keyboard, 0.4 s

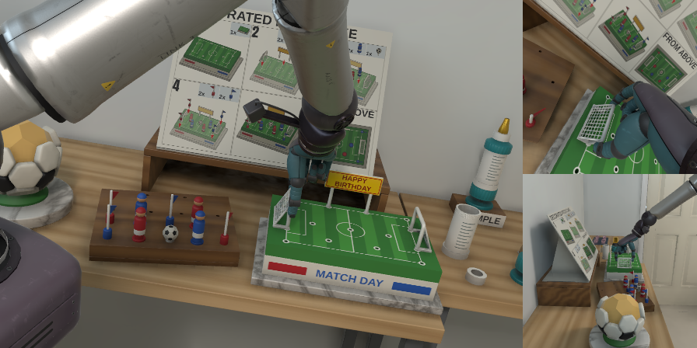R 117 426 890, -1 100 0, 5 0 100, 44, tips 14 6 124, 15 86 126, 7 45 62, -10 43 56, -22 41 51. Camera 540, 6 40 91, 99 -15 0

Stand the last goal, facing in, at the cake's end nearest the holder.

> r3 z3 thumb 0 -16 0 index -1 15 0
